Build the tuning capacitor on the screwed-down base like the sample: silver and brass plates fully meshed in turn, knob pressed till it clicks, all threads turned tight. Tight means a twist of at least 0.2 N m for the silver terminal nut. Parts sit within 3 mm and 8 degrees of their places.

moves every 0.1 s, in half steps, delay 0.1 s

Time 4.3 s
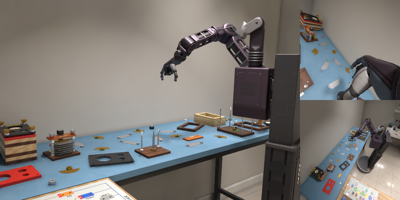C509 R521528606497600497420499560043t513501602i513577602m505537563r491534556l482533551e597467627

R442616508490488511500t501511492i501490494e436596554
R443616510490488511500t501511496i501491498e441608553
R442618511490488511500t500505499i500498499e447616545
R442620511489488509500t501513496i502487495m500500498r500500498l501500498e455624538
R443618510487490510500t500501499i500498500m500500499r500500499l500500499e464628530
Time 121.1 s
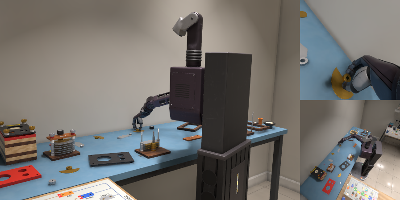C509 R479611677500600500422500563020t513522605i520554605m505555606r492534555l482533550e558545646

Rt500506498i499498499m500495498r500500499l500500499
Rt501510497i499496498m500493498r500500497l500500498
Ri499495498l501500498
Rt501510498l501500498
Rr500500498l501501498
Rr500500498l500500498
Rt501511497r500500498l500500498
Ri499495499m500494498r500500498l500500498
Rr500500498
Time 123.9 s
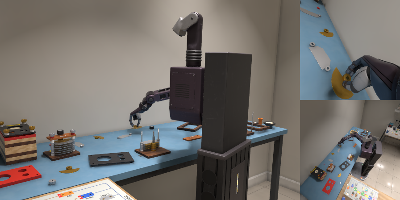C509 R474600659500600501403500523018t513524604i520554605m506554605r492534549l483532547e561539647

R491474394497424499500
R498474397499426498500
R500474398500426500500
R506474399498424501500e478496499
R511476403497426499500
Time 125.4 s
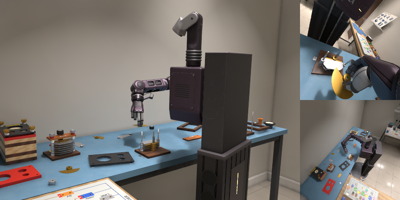C509 R487582591499600500515500401018t513524604i520554605m506554605r492534549l483532547e539532644

R550478438500426500500
R551482445500428500500
R547490454499438498500
R537500464499452498500e447384457
R524512477500470500500e459378462
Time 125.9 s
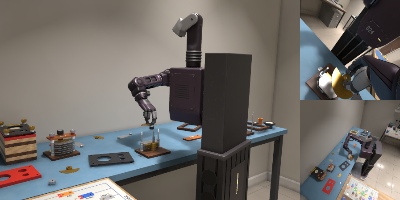C509 R501577575500600499574499433018t513524604i520554605m506554605r492534549l483532547e523519636

R512518488503486501500e475442473
R508514493500492500500e491498493
R503504501500498500500
R500500500
hold
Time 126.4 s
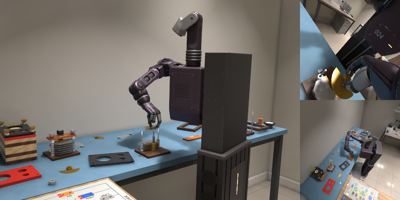C509 R503580574500600500582500442018t513524604i520554605m506554605r492534549l483532547e520512633

hold
hold
R499500498
R499502498
hold
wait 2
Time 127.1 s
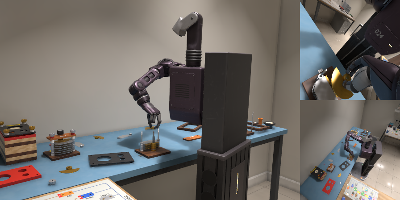C509 R503580574500600500581500442018t513524604i520554605m506554605r492534549l483532547e520512633

R501508497
R501518497500498500500
R502522499
R500522500
R501526497
R501530497
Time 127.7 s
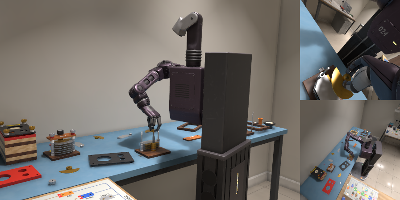C509 R503585574500600500582500443018t513524604i520554605m506554605r492534549l483532547e518516633

R501530497e494512497
R499528498
R499516498
hold
hold
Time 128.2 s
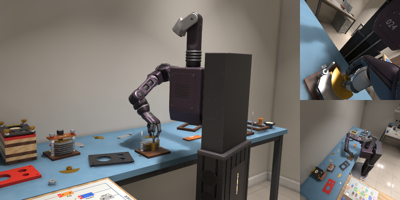C509 R503592574500600500582500443018t513524604i520554605m506554605r492534549l483532547e517519632

hold
R501514497
R499528498
R499530498
R501522497
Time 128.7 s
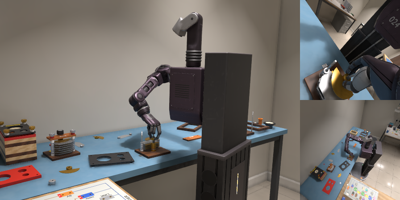C509 R503596574500600499582500443018t513524604i520554605m506554605r492534549l483532547e517522632

R501512497
hold
hold
R501500497t501508498i499496499m500495499l500499501
Rt500503500i500499500m500498500l500500501
Rt500499500i500501500m500501500l500501500
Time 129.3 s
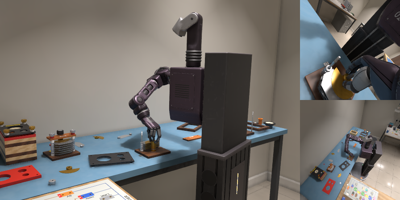C509 R504598574500600500582500443018t513523604i520554605m506554606r492534549l483531547e516523632

R499500498t500497500i500503500m500503500l500501500
R499498498t500495500i500505500m500505500
R499492498t500492500i500509500m500510499r500500503l500500501
R501470497t500494500i500507500m500508499
R501446497t500497500m500505500r500499503l500500501e509460504
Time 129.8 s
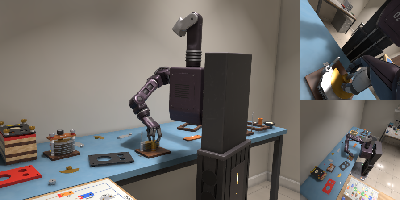C509 R503595574500600500582500442034t513516605i520562605m506563605r492534551l482532548e517522632

R498422497500502500500m500501500r500500502l500500501e515442505
R492412498502506499500r500500502
R481432499502520499500
R467464503502536496500r500500502l500501501
R450484506503554494500e510492506
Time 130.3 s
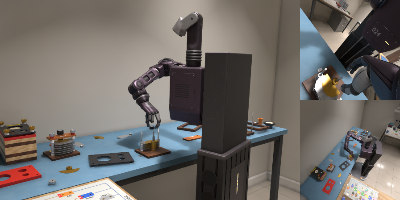C509 R500578574501600501573500431036t513515605i520564605m506564605r492533554l482532549e521511633

R437494507503566494500e506494503
R431500508503572494500e507498505
R432504510503574494500e504502502
R434518511502572492500e502508503
R436538510500568493500e497518502
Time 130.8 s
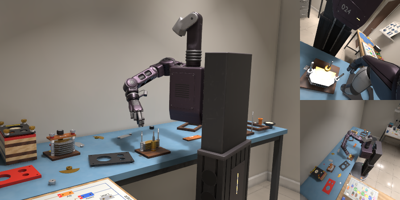C509 R484578577508600501524499403036t513515605i520564605m506564605r492533555l482533550e522510634

R436566510499568494500e493546504
R437584511500568496500e489560502
R448578510500556496500
R464556505499540498500
R482530501500522500500
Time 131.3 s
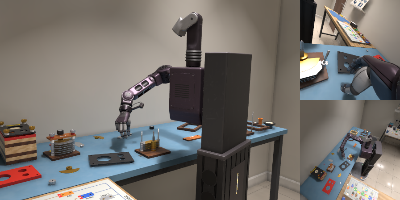C509 R469595580513599494468498405036t513515605i520564605m506564605r492533555l482533550e520521634

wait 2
R501500497
hold
Rt500497501i500504501m499496498
Rt500490501i498512501m499483489
Rt500481500i495520500m499477476
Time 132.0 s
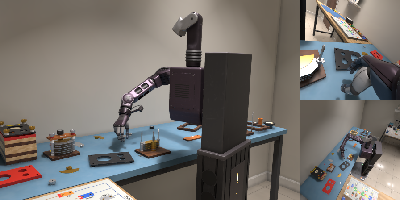C509 R468598580512599493462498407038t513514605i520566606m505562604r492533555l482533550e519523634

Rt500478498i495520498m500478463
Ri495514497m501490471
Rt500491498m501496482
Rm500499493
hold
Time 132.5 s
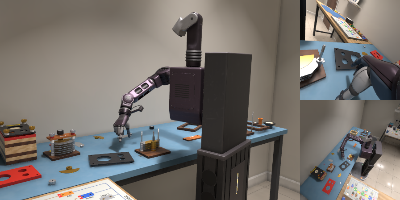C509 R468598580512599493462498407060t513490603i513589604m505537565r492533555l482533550e519523634

hold
hold
Re507518508
hold
R501500497
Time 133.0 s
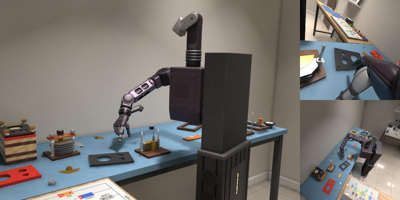C509 R468598580512599493462498407061t513490603i513589604m505537563r492533555l482533550e520525635

hold
hold
hold
R487500501499516498500t500505501i500495501
R471500506498532497500t500510499i499487497
R453502511497550495500t500514494i500483490
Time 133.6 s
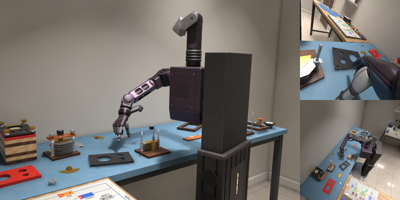C509 R465598581513599491452498412053t513494604i513583604m505537563r492533555l482533550e520525634

R441504514495566496500t500513488i500486487
R434504518494574497500t500511488i501490490
R433504516494576497500t501511492i501491496
R434504518495576499500t501511496i501491499e478490483
R434504518495576499500i501495500
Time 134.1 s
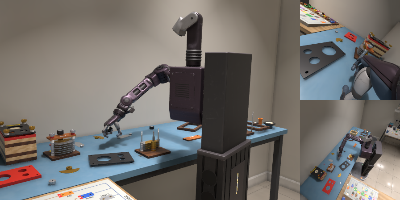C509 R449599585507598480410498456023t514514591i514563592m505537563r492533555l482533550e515520630

R432504522491580501500t500504499i500497500e489530493
R431500520492578502500t500501500
R422502537494590506500e557728522
R424500536494588506500e530696487
R434506541492590502500t500502499i501496498m500500499e499630459
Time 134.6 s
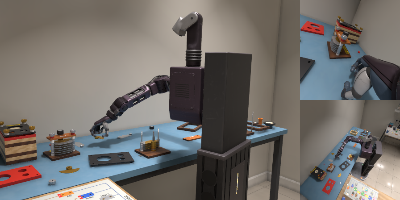C509 R431600589490596473403496522018t514518591i514560592m505537563r492533555l482533550e516545628

R437506528494582506500t500501500i500499500m501500500e469556447
R443504513497568506500i500501500m501500500
R453508511499556505500m500500501
R469512507499538503500i500501500m499500500
R482516501499522503500
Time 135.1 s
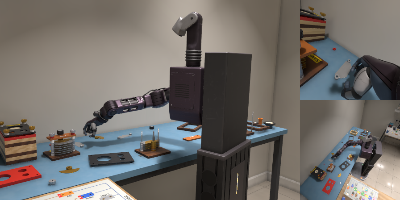C509 R417602595473594480430495571017t514519591i514560591m505536563r492533555l482533550e508554615

R493512500
hold
hold
hold
hold
R491512489
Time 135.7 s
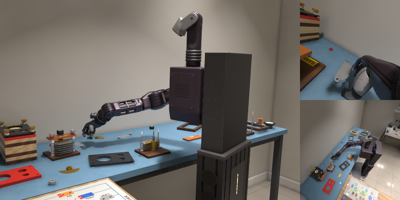C509 R416604596471594481433495574017t514519591i514560591m505537562r492533555l482533550e507556613

R481526479
R476536475502502499500
R480536477
R488532484
R496526493
